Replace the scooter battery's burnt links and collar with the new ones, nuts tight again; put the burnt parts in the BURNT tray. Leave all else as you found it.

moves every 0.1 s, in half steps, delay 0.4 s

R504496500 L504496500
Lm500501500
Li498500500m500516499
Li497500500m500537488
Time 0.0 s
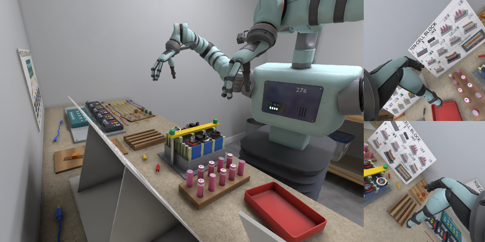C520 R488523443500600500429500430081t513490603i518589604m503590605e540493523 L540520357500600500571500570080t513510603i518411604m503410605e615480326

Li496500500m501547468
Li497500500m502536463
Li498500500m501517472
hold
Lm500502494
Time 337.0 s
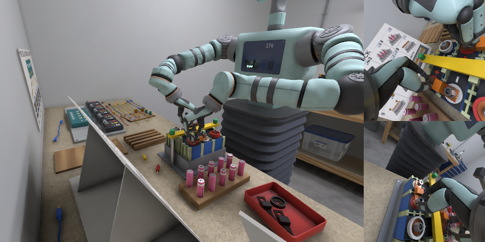C520 R512565416500600500599500514001t512530603i513551605m506537555e496512481 L516566387500600500599500513003t512473604i513451605m506463554e603520351

Lt502487496i502509497e508582558
Lt502486496i502511496e504578566
Lt502485495i501512495e500566566
L500498502t502484494e498540544
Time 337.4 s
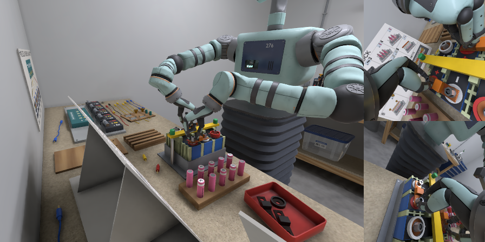C520 R512565416500600500599500514001t512530603i513551605m506537553e496512481 L516565387500600500599500513003t512473604i513451605m506462553e604528355

Li502512495
hold
hold
Re506512498
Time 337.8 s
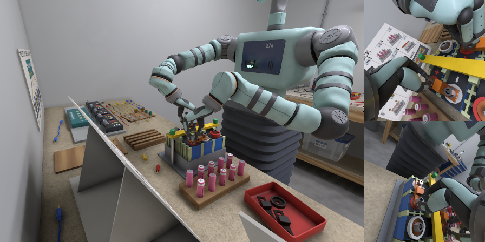C520 R512565416500600500599500514001t513530603i513551605m506538553e496512481 L516565387500600500599500513003t512472604i514452605m506462553e606544368

Re514534499
Re520548497
Re524552495
Re528550493
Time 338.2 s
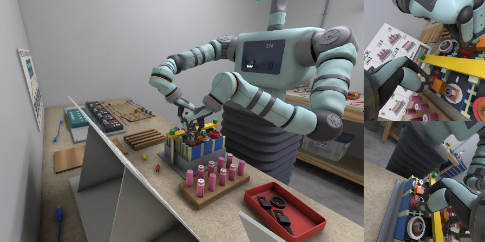C520 R512565416500600500599500514001t512530603i513551605m506538553e496512481 L516566387500600500599500513002t512472604i514452605m506462553e606546370

Re528542491
hold
hold
hold
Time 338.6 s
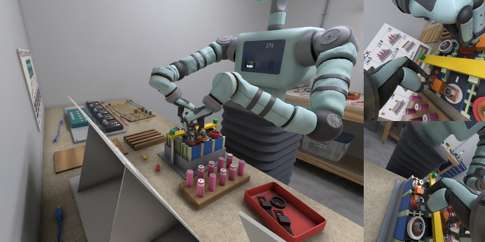C520 R512565416500600500599500514001t513531603i513551605m506538553e500521481 L516566387500600500599500513002t512472604i514452605m506462553e606546370

R502500504500548500500e503530534 L502498504500548500500
R502500504500596500500 L502498504500598498500e500464458
R502500504500610500500 L502496504500612498500t504485495
R500500504500612500500t503513496i502487495e519556579 L500496502502612500500e465462483
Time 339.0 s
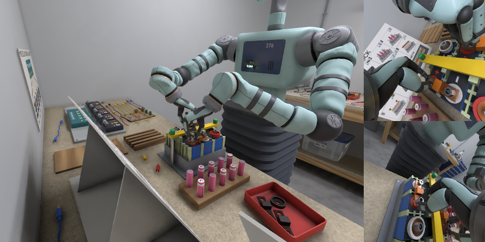C520 R512565416500600500599500513001t513531603i513551605m506538553e503526480 L516566387500600500599500513002t512472604i514452605m506462553e606546370

R500500504500614500500 L500496502502612500500
R502500504500614500500e532548563 L502496504502612500500
R502500504498612500500 L502496504502612500500
R502500502498612500500e541544527 L502496504502612500500
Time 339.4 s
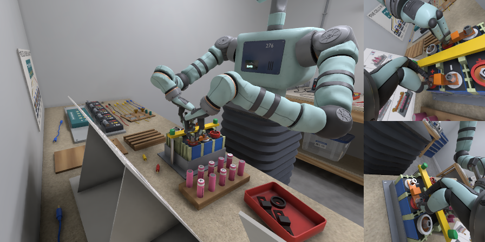C520 R512565416499600501591501458002t512530603i513550605m506538553e504535493 L516566388501600499590498457002t512471604i514451605m506462553e605539364

R502500502498614500500 L502496504500614500500
R504500502498606500500t502510497i502490497e553542482 L502496502500604500500t501489496i501510496
R504498502498564502500t500504499i500497499 L502496502500562500500t500496499i500503499
R504498500500512502500t499500500i500501500 L502496502498512500500t499500500i500499500
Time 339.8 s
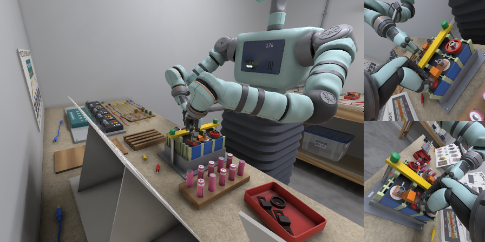C520 R511565417500600501527501404001t513530604i513550605m506538553e510545506 L516566388501600500526500403002t513471604i514451605m506462553e591529365

R504500498502454500500t500499500i500501500 L502496500498454500500t499501500
R502500500502410500500t500498500i500502500e451462520 L502498500498408500500t499501500i500498500
R502498500500392500500t501498500i500502500 L504498500500390500500t500502500i500498500e588564455
R502496500498388500500t500498500i500502500e455456486 L504498500500388502500t500503500i500497500
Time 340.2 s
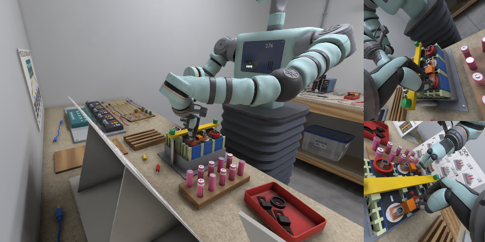C520 R511565417500600499458500409002t513530604i513551605m506538553e520553505 L516566388500600501457501410003t514472604i513451605m506462553e575518374

R502494500498386498500 L504498500500386502500i500498500
R502494500500386498500e468456441 L504498500500386502500e576546485
R502494500500388498500t500498500m500499503 L504496500500388502500i500499500m500501503
R504496500500388498500t500502500i500499500m499499510 L502496502502390502500t500497500i499501500m500501509e540536509
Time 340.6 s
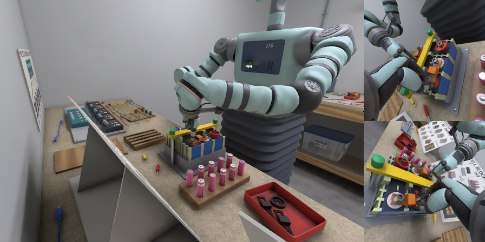C520 R512566417500600501512501401006t513527604i513554605m506538553e512546507 L516566388501600499512499401006t513474604i513448605m506462553e587527366

R500496500500388500500t500504500i500496500 L500498500502390502500t500495500i499503500
R500496500500398500500 L500498500500396500500t500495500e501534536
R502494500500438500500t500504500i500496500 L502496502498436500500t501500500i500504500
R502496504t500502499 Lt501501500i500504501
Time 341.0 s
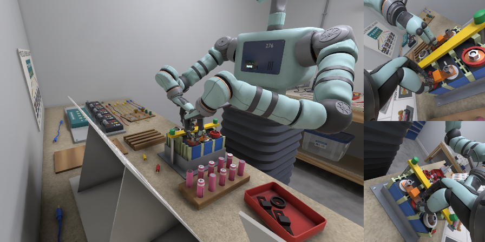C520 R512566417500600501584501445007t513526604i513555605m506537553e505537496 L516566388501600499583499445009t513476604i513446605m506462554e604537362

R502498506500498500500t500507497i501492497m500500498 L502498506498496500500t501495499i500502499
R502496504500508500500t501510496i502491496m500500497 L502498504500506500500t502489497i501508497m500500498
R502496502500548500500t501511496i502489496 L502498504500548498500t503483495i503513494m500500497
R502498502500590502500t501508498i501492498m500500497e504550566 L502498504500592498500t502486495i502512495
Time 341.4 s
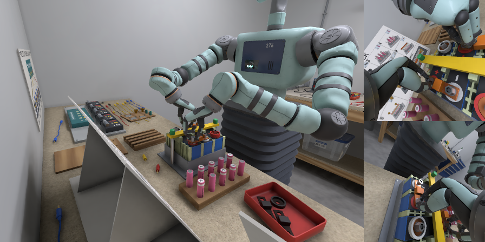C520 R512566416500600500599500512003t513529604i513553605m505536563e503526481 L516565387500600500599500511005t512474605i513449605m506463562e606544368

R500496504500608502500i500494498 L500498502500608500500t501493498i501507498m500500497e485462471
R500496504498612500500t502509498i501493498m500500497 L500496502502610502500t502494498i501506498
R500498504498612500500t502511497i501491497e523548573 L500496502502612500500t502492498i501508498m500500497e444464502
R500498504498612500500t503513496i502489496m500500497 L500496502500614500500t502490497i502509497
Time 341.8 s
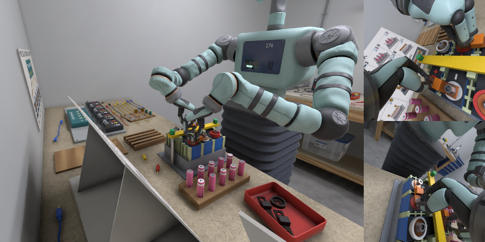C520 R512566416500600500600500497001t512529604i514550604m505537560e503528484 L516566388501600500600499497002t512471604i513450605m506463560e607542366

R502498502498612500500t503514495i502487495e532540545 L502496504500614500500t501489496i502511496m500500497
R502498502500612500500t503515495i503486495m500500498e539542523 L502498504500614500500t501487496i502513495
R502498502500612500500m500500498 L502496502502612500500t501485495i502514494m500500498
R504498500500602500500t501511496i501489496e547540480 L502496502500604500500t501489496i501510496
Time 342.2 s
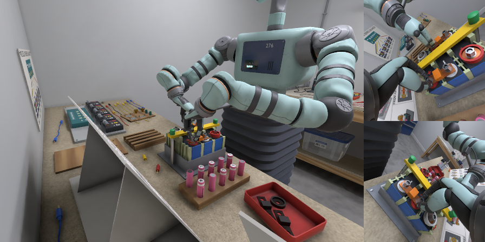C520 R511566417499600501564501423001t512530604i513551605m505537557e506540502 L516566388501600500564499423002t512471604i513450605m506463557e600534362

R504498500498562502500t501504499i500496499m500500501 L502496502498562500500t500496499i501503499m500500501
R502498500500512502500t501499500i499501500 L504496502498512500500t500501500i501499500
R502498500502454502500t501499500i500501500 L504498502498454500500t500501500i501499500
R502498500502410500500t500498500i499502500e451460518 L502498500500408500500t500502500i500498500
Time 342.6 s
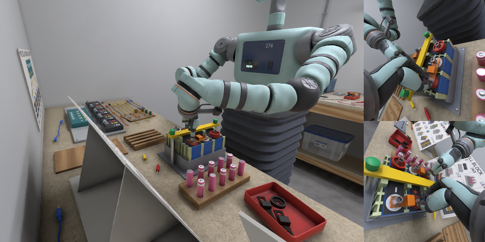C520 R511566417500600501483501401001t513530604i515551605m505537555e514548508 L516566388500600500482500402002t513471604i513451605m506463555e581522369

R502498500502392500500t500498500i499502500 L504498498500390500500t500502499i500497500
R502496500500388500500t500497500i500503500e459456481 L504498498500388500500t500503499i500497500e589558463
R500496500500386498500i500502500 L504496500500386502500t500502500i500498500
R502496500500386498500e472456441 L504496500500386502500
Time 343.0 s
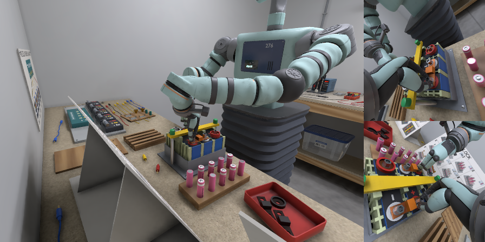C520 R512566417500600500471500404003t513528604i514552605m505537555e515550507 L516566388500600499471499404004t513473604i514449605m506463555e578520371

R502496500498386498500t500498500i500499500m500499503 L504498500500388502500i499499500m500501503e562536494
R502496500500388498500t500503500i500498500m500500507 L502498502500390502500t501498500i499500500m499501507
R502496500500388500500t500505500i500496500 L502496502500388502500t500495500i499503500e521534519
R500496500500398500500i500496500 L500498500500396502500
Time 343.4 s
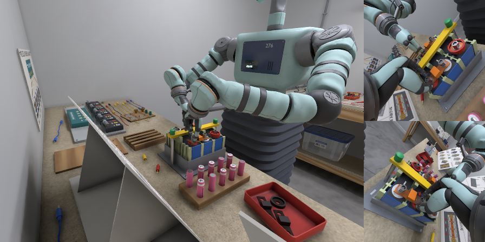C520 R512566417499600501552501415008t513526604i513555605m505537556e506540504 L516566388501600499552498415008t512476604i514446605m506463555e597532362

R502496502500438500500t500504500i500496500 L500496500500436502500
Rt500503499i500497499 L502496504t501502500i500504500
R502496504500498502500t501509497i502491497m500500498
R502496504500506502500t501515494i502486495m500500497 L502498504500506500500t501499500i500501500
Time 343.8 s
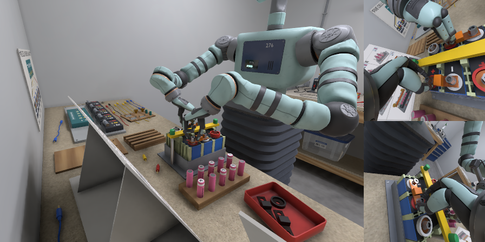C520 R512566416500600500599500485005t513527604i513553605m505536561e502529487 L516566388501600499599499484006t512474604i513446605m505464561e607539363

R502498504500538500500i502486495 L502498504500542500500t502493498i501504498m500500499
R502498502500574500500t502515494i502485494m500500497e500540556 L502498504500582498500t503487496i502510496m500500497e501470470
R500496502500590500500t502514495i502487495 L502498502500600500500t502484494i502514494
R500496504500594500500t503516495i502486495m500500497 L500496500500604500500t501487496i502512496e474468487
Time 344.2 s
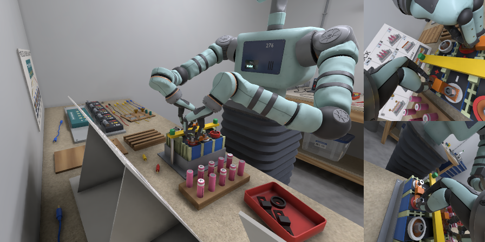C520 R512566416500600500599500513003t513529605i513551605m505537562e503525481 L516566387500600500599500512004t512473604i513449605m505464562e606542366

R500496502498594500500t503516494e514542566 L500496500500604500500t501486496i502514495m500500497
R500498502498592500500m500500497 L500496502502602500500
R502498502500592500500e520536551 L500496502502604500500t501486495
R502498502500592500500 L502496502500596500500t501489496i502510496m500500499
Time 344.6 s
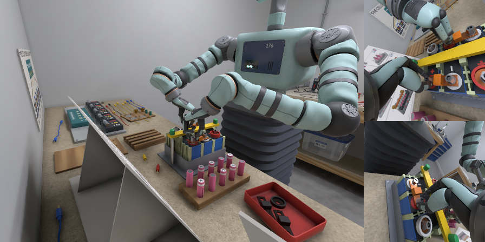C520 R512566416500600501594501467001t512530604i513550605m505537559e502532491 L516566388501600500592499461001t513471604i513450605m505464560e606537360

R502498502500590500500m500500498e527532527 L502496502500558500500t500496499i500503499m500500501
R502498502500584500500t502512496i502489496 Lt500501500i500499500
R502496502498552500500t501504499i501496499m500500499 L504496502498504500500i500498500
Rt500499500i500501500m500500501 L502498502498496500500t500501500i500498500
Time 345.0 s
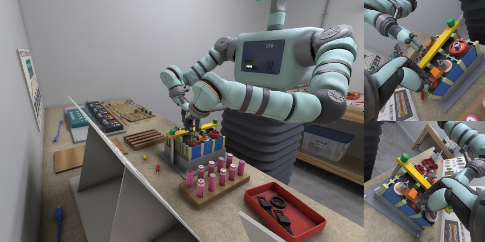C520 R512566417500600501549501413001t512530604i513550605m505537556e506540505 L516566388500600500537500407001t513471604i513451605m505464558e594529362

R502498500t500499500i500501500 L502498502498460500500t500502500i500498500
R502498500502494500500t500498500i500501500 L502498500498422500500i500498500
R502498500502456502500t500498500i500502500 L504498500500406500500t500502499e567538482
R502498500500414502500t500496500i500504500e472468487 L504498500500404500500t500497500i500501501m500500504
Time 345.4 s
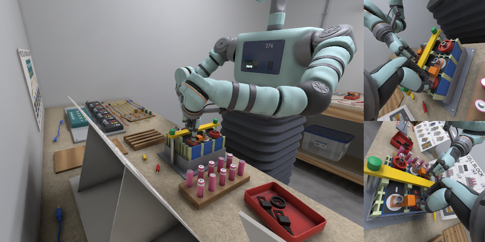C520 R512566417500600500496500400001t513530604i513551605m505537554e511546509 L516566388500600501512501401004t513473604i513449605m505463558e588525364

R502496500500396500500t500497500i499503500 L502498500500404502500t500495500i500503500
R500496502500394498500t500503500i500497500m500499507e474462451 L502498500500410502500t500496500i500504500e536526501
R500496502500394498500t500505500i500495500 L502496502500444502500t500499500i500502500
R502496500500400498500i500494500m500500506 L500496502500480500500t501494498i501506498m500500499
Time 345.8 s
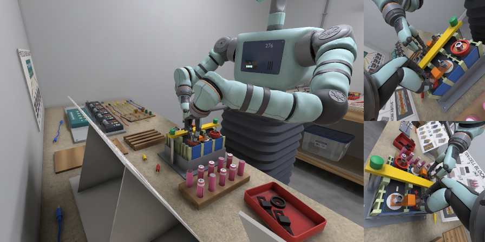C520 R511566417500600501508501400005t512527604i513553605m505537555e509544509 L516566388501600499558499418007t513475604i513447605m505463558e599531360

R502496500500438500500t500501500i500498500 Lt502488496i502512496m500500497
R502496500500480500500t501506498i501493498m500501500 Lt501484494i502515494
Rt501512495i502488495m500500497 Li502513495m500500497
Rt502516494i503485494 Li502514495m500500497
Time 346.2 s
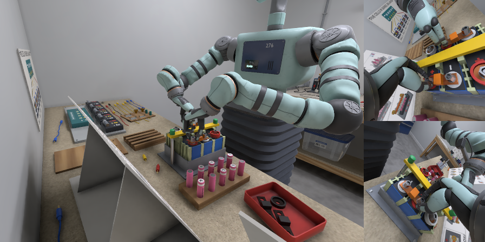C520 R512566417500600500577500436004t512528604i513553606m505536560e503536499 L516566388500600500594500466004t513473605i513449605m505464562e607536360

R502496502500506500500 L502496502500506500500
R502496502500540500500i503485494m500500497 L504498502500534500500t501485495m500500497
R502496504500578502500e512536556 L504498502500564500500
R502496504498592502500m500500497 L502496502500578500500
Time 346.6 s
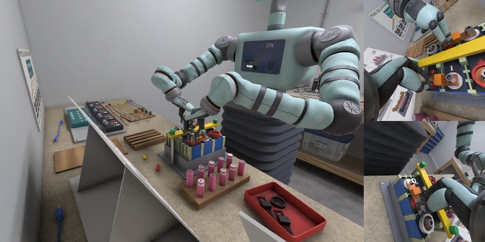C520 R512566416500600500592500460002t513529604i513550605m505537561e502532493 L516566388500600500595500468002t513471604i513451605m505463559e607536360

R500496502498596500500m500500497 L502496502500576500500t501486495i503515494m500500498
R500496502500596500500e523530539 L502496502500562500500
R502496502498588500500t503511496i500489496 L502496502500548500500
R502496502498554500500t501504499i500496499m500500501 L502496502500534500500m500499498
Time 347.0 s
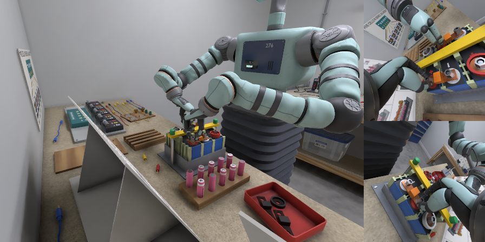C520 R512566417500600501575501434001t511530604i515550605m505537558e503536500 L516566388500600500583499445001t513471604i513450605m505463556e605534359

Rt500499500i500501500 L502496502500524500500
Rt500499500i501501500 L502496502500514500500
R502496500500494500500t500498500i500502500
R502496502500460500500t500498500i500502500
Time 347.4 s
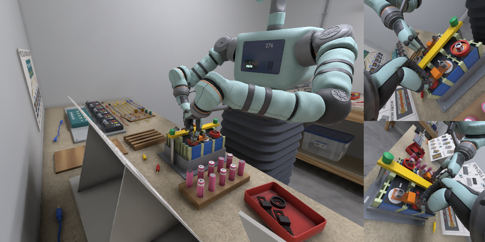C520 R511566417500600500514500401001t511530604i515550605m505537555e508543509 L516566388500600500548500412001t513471604i514451605m505463554e597529360

R502498502500424500500t500497500i500503500e477474479
R502498500500408500500i500502500m500500502
R502496500500404500500t502503500i498498500m500500506e480468449
R502496500500404500500t502505500i498497500m500500506
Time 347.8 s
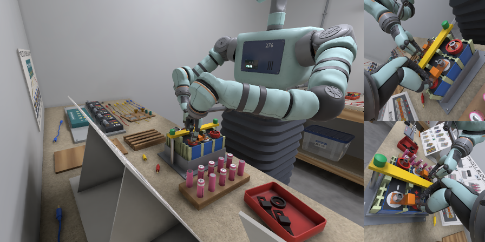C520 R511566417500600500508500400004t511528604i515552605m505537556e508543509 L516566388500600500537500407002t514471604i514451605m505462553e594528361

R504496500500412500500i499496500
R504494502500446500500t501500500i499498499
Rt501505498i501493497m500500499
R504496502500498500500t502512496i502487495m500500497
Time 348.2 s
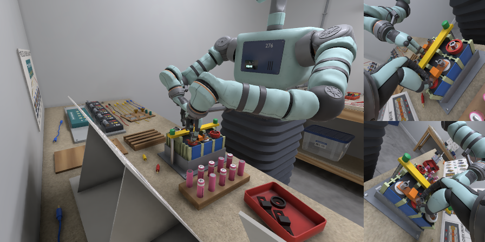C520 R511566417500600500567500426007t511526604i515554605m505537558e503536502 L516566388500600500537500407002t514471604i514451605m505462553e594528361

Rt502515495i503485495
R502496502500506500500m500500497
R502496502500534500500t502514495m500500497 L504496502500508500500
R502498504500564500500e510530546 L504496502500516500500
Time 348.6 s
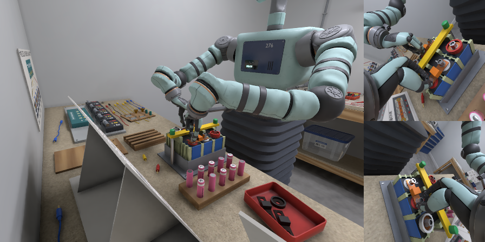C520 R511566416500600500592500460003t512528604i513552605m505537562e501531494 L516566388500600500537500407002t514471604i514451605m505462553e594528361

R502498504500578500500m500500497 L502496502500516500500
R502496504500576500500 L502496502498514500500
R502496502498562500500
R502496502498548500500t504514495m500500498e513518522 L504496502500502500500
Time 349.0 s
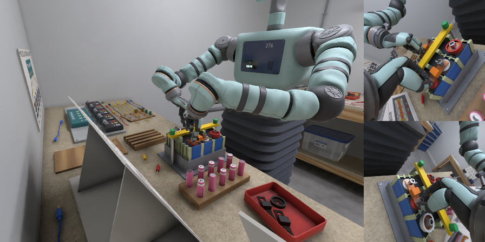C520 R512566416500600500587500450001t512530604i515550605m506537558e502532496 L516566388500600500535500406002t514471604i514451605m505462553e594527361

R502496502500534500500
R502498502500524502500
R502496502500514502500t505514495m500501498
R502496502500504500500
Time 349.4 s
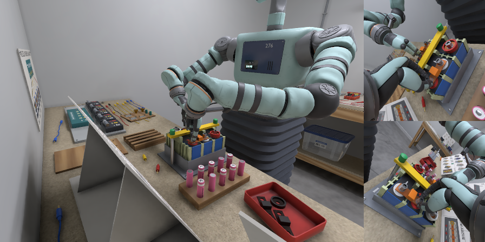C520 R512566417500600500548500412001t511530604i515550605m506537555e504538506 L516566388500600500526500403002t514471604i514451605m505462553e592526362

hold
hold
hold
hold
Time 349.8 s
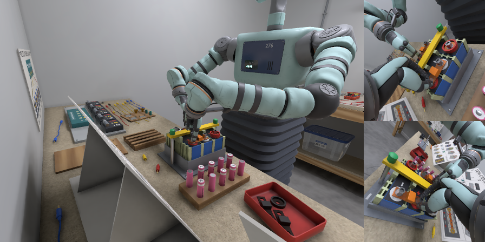C520 R512566417500600500530500404001t511530604i515550605m506537554e505540509 L516566388500600500526500403002t514471604i514451605m505462553e592526362

R504496500
Rt506514495i500486495
hold
Lt499486495
hold
Rt503511496i501490497 Lt499489497i501512496
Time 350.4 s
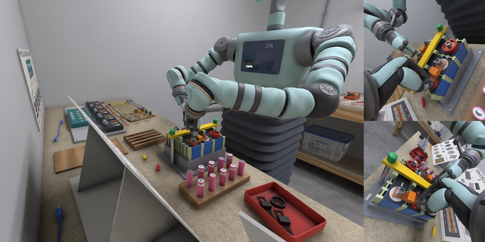C520 R512566417500600500530500405001t511530604i515550605m506538552e505540509 L516566388500600500526500403002t514471604i514451605m505462553e592526362

R504496502t501504499i500497499 Lt499496499i500504499
R504496502500498500500t500499500i500501500 L504498500500498502500t501500500i500499500
Rt500499500i500501500 Lt501501500i501498500
R502496500500502500500t501498500i500501500 L502496500500502500500t500502500
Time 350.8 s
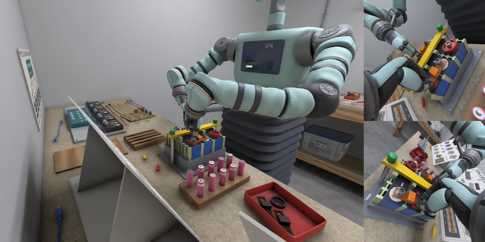C520 R512566417500600500530500405002t513530604i513550605m506538552e505540509 L516566388500600500526500403002t514471604i514451605m505462553e592526362

Rt501498500i500502500 Lt500502500i500498500
R502498502500494502500t501497500i500503500 L502498502500492500500t500503500i500497500
R504498502500470502500i500502500 L502498500500462500500
R504496500500448500500t500498500m500500502 L502496500500438500500t499497500i499503500m500501510e542524488
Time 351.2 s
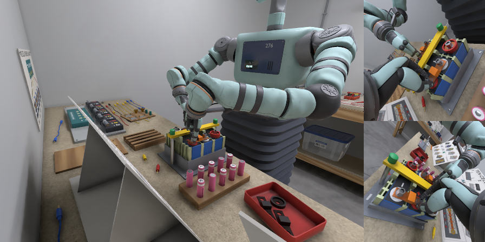C520 R512566417500600500531500405005t512528604i513552605m506538552e505540509 L516566388500600500527500404005t514473604i514448606m505462553e592527362

R502496500500438500500t500498500i500501500m500499505 L502496500500454500500t498495500i499505500
R502496500500440500500t500503500i500497500m500499510e491484462 Li499506500
R502496500500464500500t500504500i500495500 L502498500500496500500t500498499i500503499
R500498502500486500500 Lt501493498i501508497m500500499
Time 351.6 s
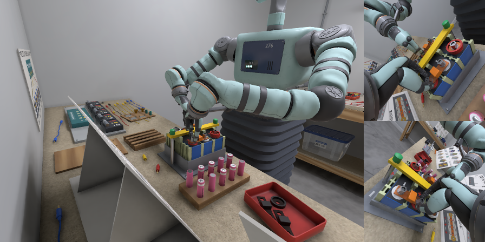C520 R512566417500600500545500410009t513525604i513555605m506538552e505539508 L516566388500600500544500410009t514476605i514446606m505462553e595528361

Rt499500500 Lt501487496i502513495m500500497
Rt500504499i501495498 L502498502t501485495i503516494
R504496500500500500500t501510497i502489496m500500497 Lm500500497
Rt501508498i502492497 Lt502484494m500500497
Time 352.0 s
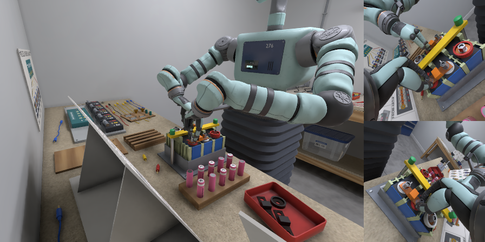C520 R512565417500600500572500431005t513526604i513552606m506537562e503536501 L516566388500600500557500418003t513472604i513449606m505463563e599530360

Rt500508498i501492498
Rt500507498i501494498m500500497 Lm500500497
R502498502500504500500t500508498i501493498 Lt502482493i502518492
R502498502500524500500t500511496i501490496m500500497 L502496502500510502500t503476489i504524488m500500498
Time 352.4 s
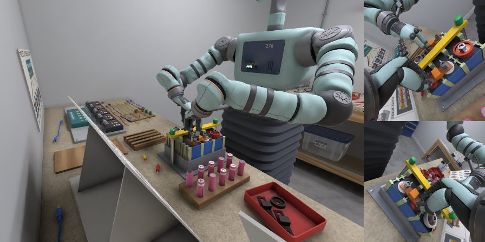C520 R512565417500600500573500432003t513528604i513550605m506537561e502535501 L516566388500600500557500418001t513471604i514451605m505463559e599530360

R500496502500544500500m500500497 L502496502500520502500t503475488i503525487m500500498
R502496502500544500500t501513496i502488496 L502496502500526500500t504475489m500500498
R502496502500534500500t502515495i503485495m500500498 L502496502498526500500m500500498
R500496502500528500500m500500498 L502496500498526500500m500499498
